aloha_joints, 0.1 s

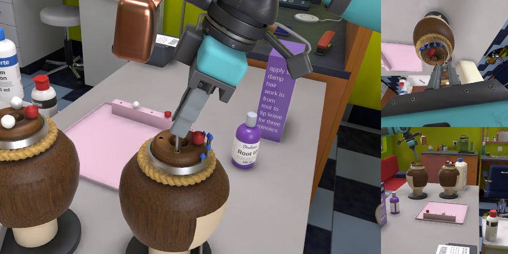R joints 19 -11 89 4 82 -13, 570 -157 300, 34 -4 -94, 10 99 0, 16. Camera 603 240 549, -9 -84 -54, -99 6 8
[0.332, -0.195, 1.554, 0.078, 1.439, -0.227, 0.15]

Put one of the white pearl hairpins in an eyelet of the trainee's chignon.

[0.333, -0.205, 1.596, 0.079, 1.408, -0.231, 0.12]
